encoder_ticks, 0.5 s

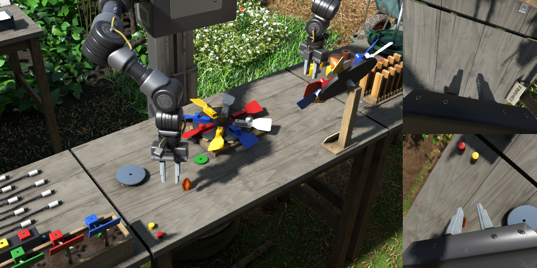R joints 89 33 -124 83 -55 -8 -5, 592 -343 87, 17 -11 -98, -55 -84 0, 32. L joints 99 65 -125 130 -66 -14 -111, 350 400 146, 0 0 -100, 99 15 0, 32. Torso joints 884. Base. Camera 1664 -814 1119, -71 38 -59, 48 88 0
3062,2422,640,2990,1425,1954,1986,32,3169,2783,624,3522,1299,1885,790,32,884,0,0,2048

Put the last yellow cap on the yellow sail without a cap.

2998,2399,634,2652,1512,2101,1658,32,3169,2784,624,3521,1299,1885,789,32,883,0,0,2048
